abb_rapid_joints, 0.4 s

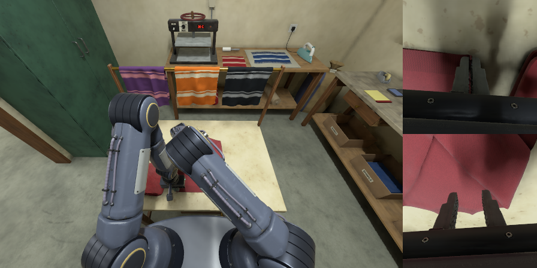R joints -54 79 -39 74 12 35 30, 554 71 882, 31 -11 -94, 1 99 -11, 33. L joints -23 57 -20 126 -17 2 28, 333 129 817, 0 -5 -100, 1 100 -5, 3. Torso joints 591. Base. Head 0 50. Camera 50 1 1600, 64 0 -77, 0 -100 0
T_ROB_R: MoveAbsJ [-54.3,78.7,-39.2,74.5,11.6,35.1,30.3], vmax, fine, tool0;
T_ROB_R: g_MoveTo 32.5;
T_ROB_L: MoveAbsJ [-23.1,57.3,-19.6,126.0,-16.7,1.8,27.7], vmax, fine, tool0;
T_ROB_L: g_MoveTo 2.7;
Set_torso [590.6];
Set_base [0.0,0.0,0.0];
Set_head [0.0,49.9];

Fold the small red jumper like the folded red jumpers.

T_ROB_R: MoveAbsJ [-48.6,90.6,-39.9,48.2,9.7,47.4,36.1], vmax, fine, tool0;
T_ROB_L: MoveAbsJ [-23.0,57.5,-19.6,125.9,-16.7,1.7,27.7], vmax, fine, tool0;
T_ROB_L: g_MoveTo 4.7;
Set_torso [591.6];
Set_base [-0.1,0.0,0.0];
Set_head [0.1,49.9];
